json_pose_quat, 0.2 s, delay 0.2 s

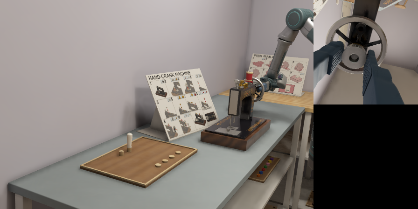R 424 -143 191, 40 92 1, -91 40 5, 38. Base. Camera 759 1748 521, 8 -97 -23, -99 -10 5
{"arm": {"position": [0.424, -0.143, 0.191], "rotation": [0.586, -0.371, 0.598, 0.403], "gripper": 0.038}, "base": [0.000, 0.000, 0.000]}

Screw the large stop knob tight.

{"arm": {"position": [0.425, -0.144, 0.195], "rotation": [0.532, -0.296, 0.640, 0.469], "gripper": 0.033}}
